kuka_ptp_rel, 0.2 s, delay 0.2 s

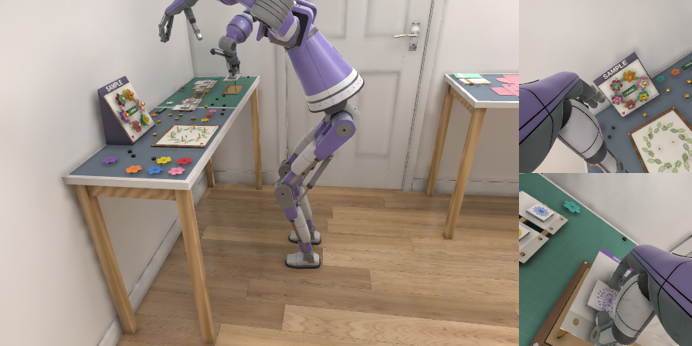R joints 139 58 -139 121 66 -91 156, 412 -356 868, 2 -1 -100, -1 -100 1, 22, tips 16 21 107, 17 72 108, 6 45 63, -10 43 56. L joints 45 106 17 123 101 -78 37, 399 326 1179, 0 0 -100, -100 0 0, 96, tips 15 12 123, 21 -106 124, 4 -106 125, -13 -107 122. Torso joints 409. Base. Camera -75 1551 1346, 17 -86 -48, -99 -16 -5

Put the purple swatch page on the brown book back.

R: PTP_REL {A1 -2.04, A2 0.85, A3 2.07, A4 0.01, A5 -0.96, A6 -1.02, A7 -0.23}
R: GRIP(7.2)
L: PTP_REL {A1 -0.01, A2 -0.07, A3 -0.08, A4 0.12, A5 -0.10, A6 0.01, A7 0.09}
